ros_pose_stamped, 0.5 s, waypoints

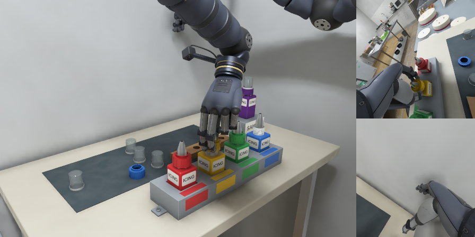R 680 -190 314, 0 0 -100, 100 0 0, 96, tips 15 -12 123, 21 106 124, 4 106 125, -13 107 122, -28 104 102. L 394 37 107, 0 0 -100, 42 -91 0, 31, tips 14 -24 124, 24 -70 125, 7 -69 125, -10 -43 56, -22 -41 51. Camera 21 504 374, 67 -66 -34, -70 -72 0
right_pose: {position: {x: 0.6804, y: -0.1903, z: 0.3138}, orientation: {x: -0.707, y: -0.707, z: 0.000, w: 0.000}}
right_gripper: {position: 0.0960}
right_thumb: {thumb_x: 0.0149, thumb_y: -0.0121, thumb_z: 0.1231}
right_index: {index_x: 0.0211, index_y: 0.1057, index_z: 0.1242}
right_middle: {middle_x: 0.0040, middle_y: 0.1063, middle_z: 0.1253}
right_ring: {ring_x: -0.0125, ring_y: 0.1067, ring_z: 0.1216}
right_little: {little_x: -0.0282, little_y: 0.1044, little_z: 0.1022}
left_pose: {position: {x: 0.3939, y: 0.0369, z: 0.1072}, orientation: {x: -0.977, y: -0.214, z: 0.000, w: 0.002}}
left_gripper: {position: 0.0307}
left_thumb: {thumb_x: 0.0144, thumb_y: -0.0237, thumb_z: 0.1243}
left_index: {index_x: 0.0238, index_y: -0.0696, index_z: 0.1254}
left_middle: {middle_x: 0.0065, middle_y: -0.0693, middle_z: 0.1252}
left_ring: {ring_x: -0.0097, ring_y: -0.0432, ring_z: 0.0557}
left_little: {little_x: -0.0219, little_y: -0.0414, little_z: 0.0507}

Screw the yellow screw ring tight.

right_pose: {position: {x: 0.6806, y: -0.1900, z: 0.3137}, orientation: {x: -0.707, y: -0.707, z: 0.000, w: 0.000}}
left_pose: {position: {x: 0.3942, y: 0.0371, z: 0.1071}, orientation: {x: -0.970, y: -0.244, z: 0.001, w: -0.001}}
left_gripper: {position: 0.0325}
left_thumb: {thumb_x: 0.0144, thumb_y: -0.0219, thumb_z: 0.1243}
left_index: {index_x: 0.0240, index_y: -0.0712, index_z: 0.1254}
left_middle: {middle_x: 0.0065, middle_y: -0.0710, middle_z: 0.1253}
left_ring: {ring_x: -0.0098, ring_y: -0.0434, ring_z: 0.0556}
left_little: {little_x: -0.0215, little_y: -0.0413, little_z: 0.0507}
